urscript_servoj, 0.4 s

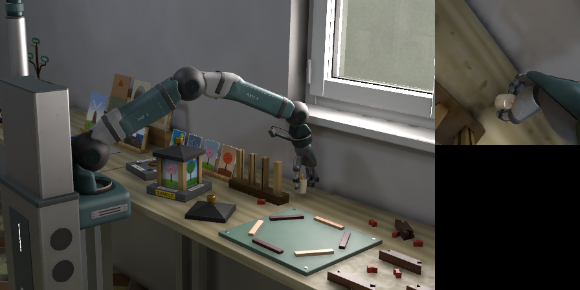R joints 22 51 62 52 -31, 662 -245 38, -40 -17 -90, 91 8 -42, 28, tips 13 27 125, 23 69 98, 5 71 104. Torso joints 495. Base. Camera -761 -1630 710, 60 76 -26, 79 -62 1
servoj([0.3795, 0.8972, 1.0829, 0.9163, -0.5378])
rq_move(180)
set_thumb([0.013, 0.027, 0.125])
set_index([0.023, 0.069, 0.098])
set_middle([0.005, 0.071, 0.104])
set_torso([0.495])
set_base([0.000, 0.000, 0.0000])

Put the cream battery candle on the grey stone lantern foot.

servoj([0.2757, 0.7387, 1.2260, 0.9312, -0.5680])
rq_move(219)
set_thumb([0.013, 0.033, 0.124])
set_index([0.023, 0.068, 0.098])
set_middle([0.005, 0.070, 0.104])
set_base([0.000, 0.000, 0.0005])
